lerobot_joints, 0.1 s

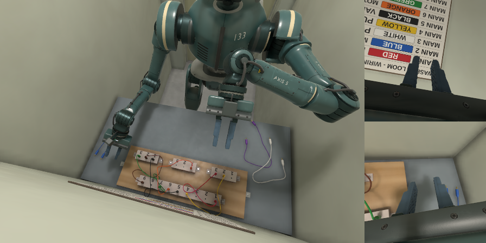R joints 17 19 2 101 -1 -76 171, 562 -396 132, 65 -32 -69, -1 -91 42, 32. L joints 96 24 -69 114 48 -104 75, 511 58 450, 82 0 -57, 0 100 1, 22. Torso joints 452. Base. Camera 676 19 906, -41 -16 -90, -24 97 -6
{"right_j1.pos": 16.6, "right_j2.pos": 19.1, "right_j3.pos": 2.1, "right_j4.pos": 101.1, "right_j5.pos": -0.8, "right_j6.pos": -76.0, "right_j7.pos": 170.7, "right_grip.pos": 29, "left_j1.pos": 96.0, "left_j2.pos": 24.3, "left_j3.pos": -68.7, "left_j4.pos": 114.3, "left_j5.pos": 47.6, "left_j6.pos": -103.8, "left_j7.pos": 75.4, "left_grip.pos": 20, "t1.pos": 452.3, "forward.pos": 0.0, "left.pos": 0.0, "turn_left.pos": 0.0}

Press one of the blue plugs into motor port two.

{"right_j1.pos": 15.7, "right_j2.pos": 13.2, "right_j3.pos": 18.6, "right_j4.pos": 96.9, "right_j5.pos": 6.0, "right_j6.pos": -69.1, "right_j7.pos": 163.2, "right_grip.pos": 29, "left_j1.pos": 95.9, "left_j2.pos": 24.2, "left_j3.pos": -68.7, "left_j4.pos": 114.3, "left_j5.pos": 47.5, "left_j6.pos": -103.7, "left_j7.pos": 75.5, "left_grip.pos": 20, "t1.pos": 453.0, "forward.pos": -0.1, "left.pos": 0.0, "turn_left.pos": 0.0}
